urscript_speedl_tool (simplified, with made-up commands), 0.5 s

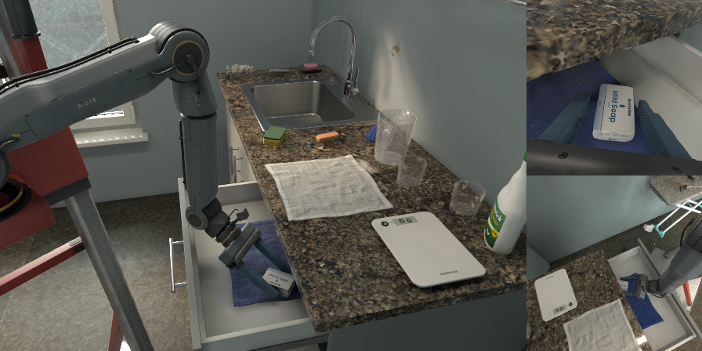R 44 800 715, 74 57 -36, -45 1 -89, 76. Camera 1596, 0 55 84, 100 0 0

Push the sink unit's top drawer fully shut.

speedl(in_tool([0.023, 0.003, -0.092, -0.01, 0.01, -0.01]), a=5)
rq_move(184)
